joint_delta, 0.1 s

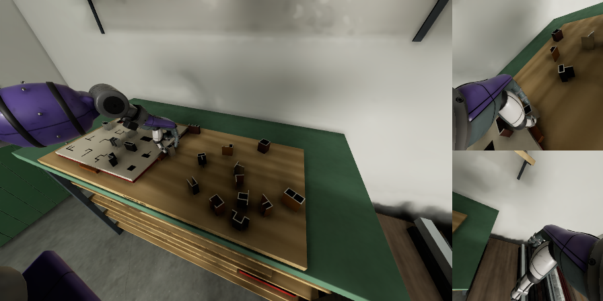R joints 169 75 -78 115 -84 115 -129, 369 -340 365, 0 0 -100, 97 -26 0, 96, tips 15 -12 123, 21 106 124, 4 106 125, -13 107 122. L joints 137 94 -107 111 87 -51 3, 468 408 55, 0 -1 -100, -97 25 0, 14, tips 15 -26 124, 16 -68 125, 6 -43 74, -10 -40 66. Torso joints 353. Base. Head 27 40. Camera 184 39 392, 68 35 -64, 45 -89 0

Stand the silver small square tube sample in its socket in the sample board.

L496500498500498505500494t500497500i500503500m499500500r500500500 E500500
